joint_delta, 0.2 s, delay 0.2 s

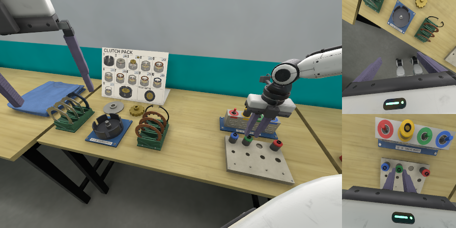R joints -6 121 -21 111 113 -56 48, 336 -486 91, 0 0 -100, -62 -78 0, 25. L joints 129 15 -108 68 -53 98 -130, 493 87 350, 0 0 -100, 0 -100 0, 128. Torso joints 320. Base. Camera 146 -36 516, 68 -32 -66, -43 -91 0

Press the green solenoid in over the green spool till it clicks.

R486491503498488509506500 L500500500499500500500500 B500500500
